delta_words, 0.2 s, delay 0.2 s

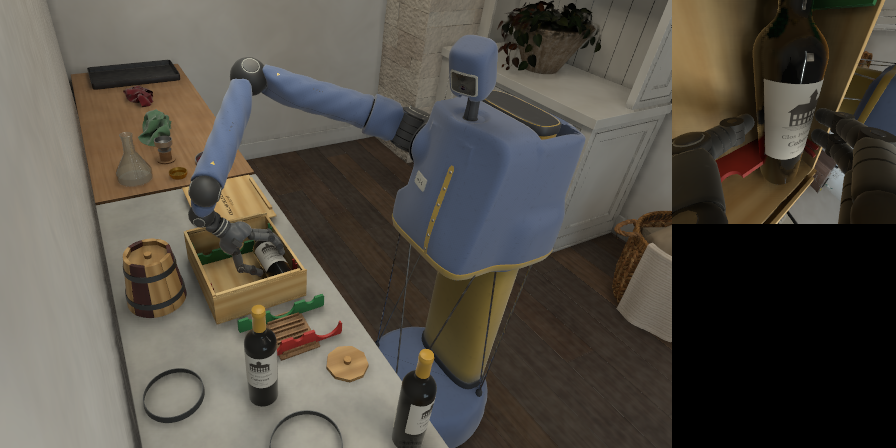R -171 1031 1217, 71 70 9, 63 -69 36, 79, tips 0 -51 176, 15 50 178, -15 50 178. Base. Camera 1101, 3 59 81, 100 -5 0

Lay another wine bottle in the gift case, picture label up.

R left 21 up 48 near 3 open 1t500500500i500501500m500500500 B500500500
